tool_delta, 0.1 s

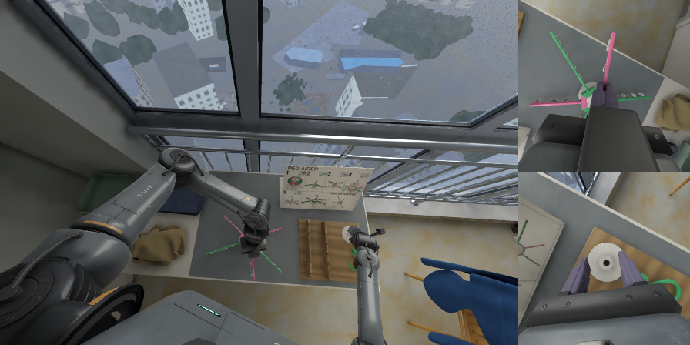R 501 939 58, 35 90 24, 57 0 -82, 52. L -32 815 -33, -10 91 -40, -97 -18 -16, 5. Base. Head 22 67. Camera 1007, 0 92 39, 100 0 0

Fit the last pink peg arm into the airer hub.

R500500500 L501515509501499518495 B500500500
